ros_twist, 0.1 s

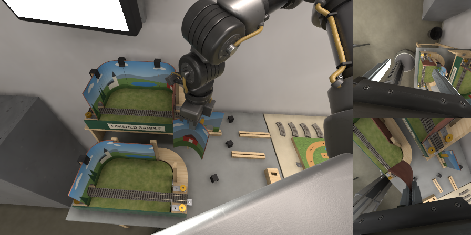R 388 -177 346, 0 0 -100, 70 -71 0, 4. L 330 401 498, 0 0 -100, 82 -57 0, 110. Base. Head -20 52. Camera 121 -25 769, 58 -21 -79, -34 -94 0

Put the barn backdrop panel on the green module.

right_twist: {linear: {x: -0.005, y: 0.208, z: 0.109}, angular: {x: -0.03, y: -0.05, z: -0.82}}
right_gripper: {position: 0.000}
left_twist: {linear: {x: 0.000, y: 0.000, z: 0.000}, angular: {x: 0.00, y: 0.00, z: 0.00}}
left_gripper: {position: 0.110}
cmd_vel: {linear: {x: 0.000, y: 0.000}, angular: {z: 0.00}}
head: {pan: 0.00, tilt: 0.00}
